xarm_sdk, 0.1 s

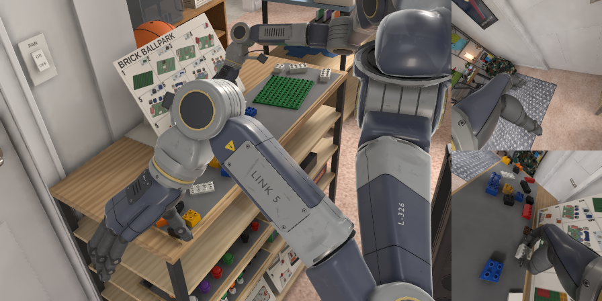R 523 -350 40, 0 0 -100, 49 87 0, 26, tips 15 26 124, 23 67 125, 6 68 125, -10 43 56, -22 42 51. L 401 410 296, 0 0 -100, -83 -57 0, 96, tips 15 12 123, 21 -106 124, 4 -106 125, -13 -107 122, -28 -104 102. Base. Camera 144 747 755, 27 -75 -60, -96 -28 -9
right.set_servo_cartesian([523.1, -349.9, 40.2, -180.0, 0.2, 150.4])
right.set_gripper_position(231)
right.move_thumb(14.8, 26.2, 124.2)
right.move_index(23.2, 67.0, 125.5)
right.move_middle(6.1, 67.5, 124.9)
right.move_ring(-10.0, 43.3, 55.6)
right.move_little(-21.8, 41.5, 50.8)
left.set_servo_cartesian([401.0, 410.1, 296.3, -179.9, -0.1, -55.6])
left.set_gripper_position(850)
left.move_thumb(15.1, 12.0, 123.1)
left.move_index(21.1, -105.7, 124.2)
left.move_middle(4.0, -106.2, 125.3)
left.move_ring(-12.5, -106.9, 121.5)
left.move_little(-28.1, -104.4, 102.2)
base.move(0.0, 0.0, 0.0)

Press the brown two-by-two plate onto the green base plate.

right.set_servo_cartesian([518.6, -354.9, 29.0, -179.9, 0.1, 150.4])
right.set_gripper_position(98)
right.move_thumb(17.1, 49.2, 117.0)
right.move_index(21.7, 54.1, 121.6)
right.move_middle(6.1, 57.5, 121.3)
right.move_ring(-10.2, 43.7, 55.4)
right.move_little(-21.4, 41.5, 50.8)
left.set_servo_cartesian([401.3, 410.1, 296.3, -179.9, -0.1, -55.6])
